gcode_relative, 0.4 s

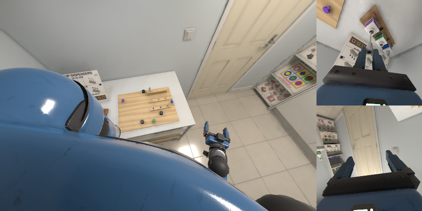R 392 -202 315, 94 4 -34, -4 100 0, 94. L 254 669 236, 15 31 -94, -90 43 0, 23. Base. Camera 90 27 908, 44 19 -88, 40 -92 0

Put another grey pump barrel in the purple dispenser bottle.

T2 G91 G1 X-4.1 Y4.7 Z0.6 A-0.2 B-0.2 C0.6 S0.0
